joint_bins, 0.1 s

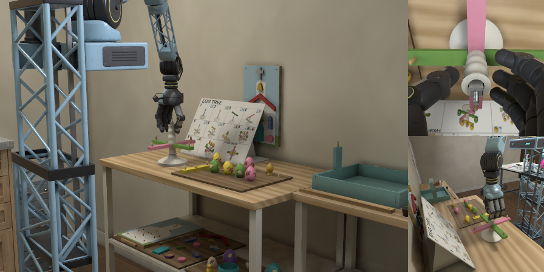R joints -40 65 -1 83 1 31 -56, 641 481 166, 1 0 -100, -9 100 0, 45, tips 0 -35 176, 30 33 178, 0 33 178, -30 33 178. Torso joints 863. Camera -668 -1558 527, 58 80 -16, 81 -59 -1

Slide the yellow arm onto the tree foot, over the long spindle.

128 124 128 130 128 130 128 78 128 128 128 128 128 128 128 128 128 128 128 128 128
